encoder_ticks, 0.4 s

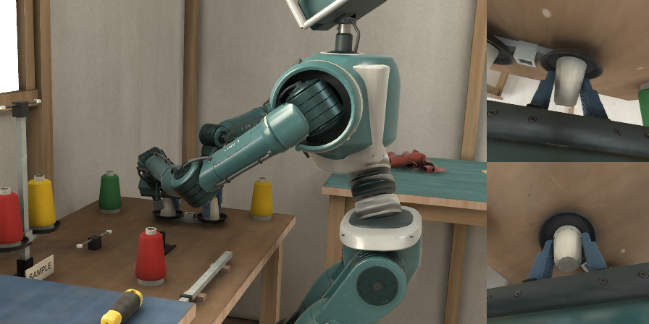R joints 65 48 -87 114 -112 81 -95, 384 -182 36, 0 1 -100, 31 95 1, 39. L joints 52 -2 -64 59 72 -55 139, 507 -171 42, 6 -69 -72, 100 9 0, 38. Torso joints 354. Base. Camera -166 1551 550, 25 -95 -20, -96 -27 4
2783,2599,1053,3340,777,2973,962,39,2642,2026,1321,2724,2865,1425,3625,38,354,0,0,2048

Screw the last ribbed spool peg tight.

2721,2599,1127,3343,752,3007,1572,30,2641,2026,1321,2725,2866,1426,3626,1,354,0,0,2048
